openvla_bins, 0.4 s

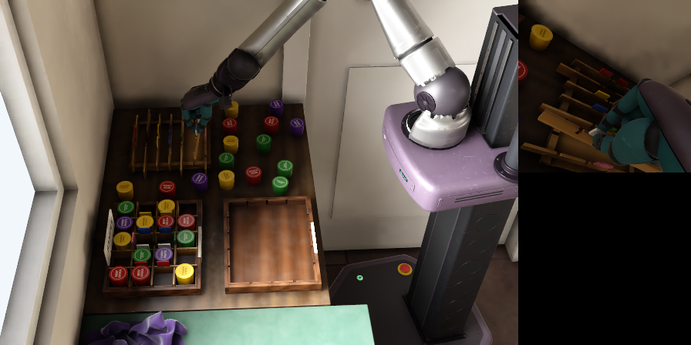R -156 -112 1744, -3 69 72, -99 -11 6, 0, tips 15 42 124, 16 55 125, 7 44 64, -10 41 57, -22 41 51. Base. Camera 1287, 0 -69 -72

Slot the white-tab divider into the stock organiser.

153 164 93 130 169 172 1 128 128 128 128 128 128 128 128 128 128 129 127 128 129 127 128 128 128
